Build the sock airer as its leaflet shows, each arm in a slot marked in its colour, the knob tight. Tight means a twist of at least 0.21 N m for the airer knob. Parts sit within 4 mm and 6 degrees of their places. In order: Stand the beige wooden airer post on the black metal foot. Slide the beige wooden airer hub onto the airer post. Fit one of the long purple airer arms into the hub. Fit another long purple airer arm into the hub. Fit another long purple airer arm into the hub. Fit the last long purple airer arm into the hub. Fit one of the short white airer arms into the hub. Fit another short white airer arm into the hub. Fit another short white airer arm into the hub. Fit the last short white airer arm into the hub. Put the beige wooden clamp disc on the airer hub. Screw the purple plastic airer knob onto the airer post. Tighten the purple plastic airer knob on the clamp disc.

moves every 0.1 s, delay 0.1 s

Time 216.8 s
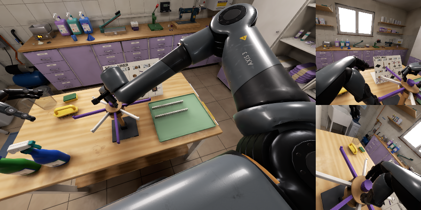C551 R445610339501600501416501554041t516518623i526576625m506575624r487540565e550526327 L382585317563572530527516405096t517513622i529394623m506393625r482393621e381574194 E480552

R499499501499469501500r500500501
R499499501500474501500r500500501
R499499501500475500500e499505502
R499499501500473500500e509533511
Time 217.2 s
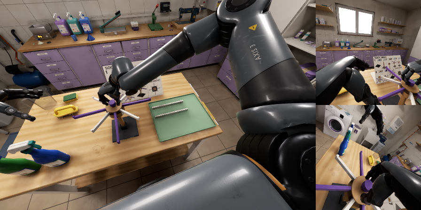C551 R445610340500600501400500510041t516518623i526575625m506575624r487540566e548522326 L382585317563572530527516405096t517513622i529394623m506393625r482393621e381574194 E480552

R500500500500470500500e511551514
R502500502500468500500e505554511
R501500501500463500500
R500500500500455500500
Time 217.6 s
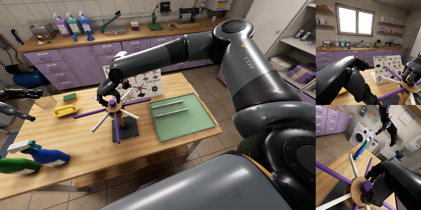C551 R445610340500600500406501466041t516518623i526575625m506575624r487540567e549542330 L382585317563572530527516405096t517513622i529394623m506393625r482393621e381574194 E480552

R499499498500449500500
R499500498500447499500
R499500499501451499500e447507489
R499500500501459499500
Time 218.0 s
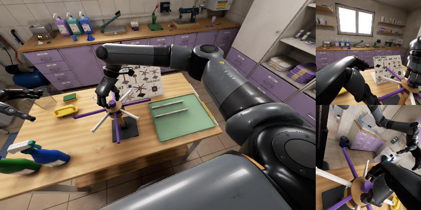C551 R445609339500600500461500408041t516518623i526575625m506575624r487540567e531551328 L382585317563572530527516405096t517513622i529394623m506393625r482393621e382574194 E480552

R500499500501472499500
R501500499501486499500
R501500500
R501500501501500500500
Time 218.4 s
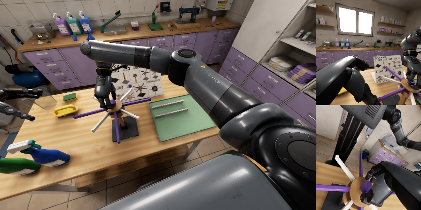C551 R445609339500600500486500401041t516518623i526575625m506575624r487540567e522551325 L382585317563572530527516405096t517513622i529394623m506393625r482393621e382573194 E480552

hold
hold
hold
R499499500t500505500i499495500m500495500
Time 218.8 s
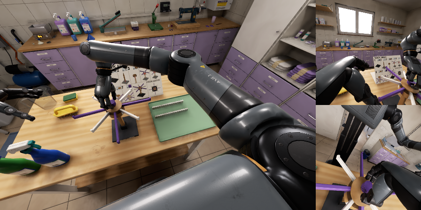C551 R445609339500600500485500401041t516518623i526575625m506575624r487540567e522551325 L382585317563572530527516405096t517513622i529394623m506393625r482393621e381573194 E480552

R499499501
Ri499494500m500495500
R500500501500501500500t500504500i499494500m500495500
R500500500500502500500t500504500i499494500m500495500
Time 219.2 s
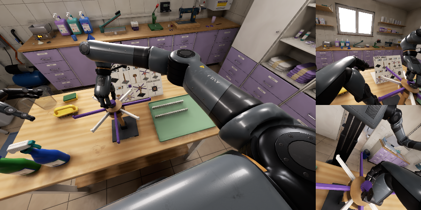C551 R445609340500600500485500401031t516523623i526570625m506570624r487540567e521551325 L382584317563572530527516405096t517513622i529394623m506393625r482393621e381573194 E480552

R500500500500503500500i499494500m500495500
R501500500500507500500t500499500i500499500m500495500
R501500500500513500500t501507499i500495499m500497499
R501500501500523500500t503521494i499490496m500493496r500500498e526496509
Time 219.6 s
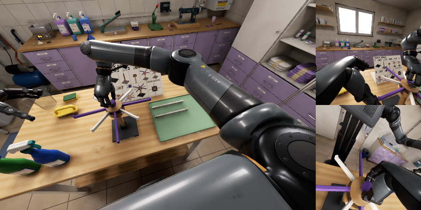C551 R445609340500600500474500403026t516523624i525566625m506565625r487540567e525551327 L382585317563572530527516405096t517513622i529394623m506393625r482393621e381573194 E480552

R501500501500533500500t504534488i499484494m500488494r500500497
R501500501500544501500t505535487i499482494m500486494e547489511
R501499500500550501500m500485494r500500497
R501499500500550501500i498481494r500500497
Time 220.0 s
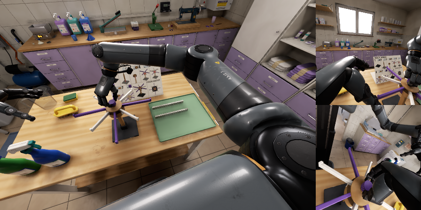C551 R445609340501600501430501428022t515526623i525566625m506565624r487540564e543546330 L382584317563572530527516405096t517513622i529394623m506393625r482393621e381573194 E480552

R500500500500547501500e528465499
R500500500500541501500r500500497
R500500500500534500500
R500500499500530500500e499465492
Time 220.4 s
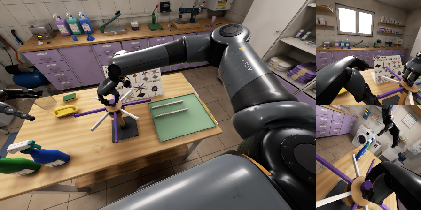C551 R445610340501600500401501485022t515526623i525565625m506565624r487540560e551533329 L382585317563572530527516405096t517513622i529394623m506393625r482393621e381574194 E480552

R500500499500529500500r500501498
R501500499500530500500
R501501499500533501500
R500500501500535501500t507533487r500501498e500510503
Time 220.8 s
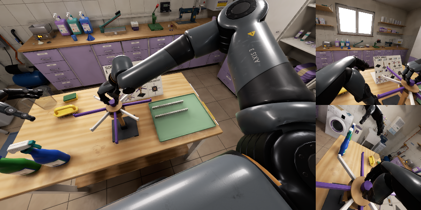C551 R445609340501600500404501528022t515526623i525565625m506565624r487541558e551526327 L382585317563572530527516405096t517513622i529394623m506393625r482393621e381574194 E480552

R500500501500539501500
R500500500500547500500e480508502
R499500499500553500500
R499500499500555500500e460503497
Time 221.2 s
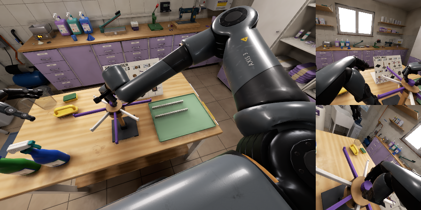C551 R445610340500600500439500579022t516526623i525566625m506565624r487542556e544530328 L382585317563572530527516405096t517513622i529394623m506393625r482393621e381574194 E480552

R499500499500555500500
R500500499500556500500e452506490
R501500499500551499500
R501499499500542499500
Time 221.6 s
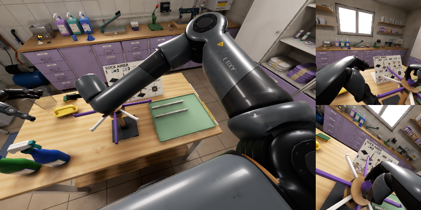C551 R445609340499600500515500599022t516527623i525566625m506565624r487542556e526532325 L382585317563572530527516405096t517513622i529394623m506393625r482393621e381574194 E480552

R500499499500529499500
hold
R501499500500503500500
hold
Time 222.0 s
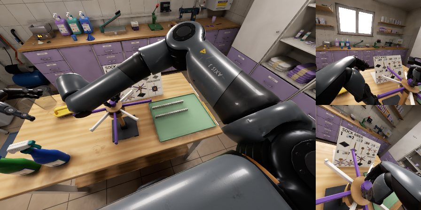C551 R445609340500600501547499588022t516527623i525566625m506565624r487542556e520535323 L382585317563572530527516405096t517513622i529394623m506393625r482393621e382573194 E480552

hold
hold
Rt505525491i499485495m500489495r500501500
R500499500500497500500t501509498i500495499m500496499r500501500
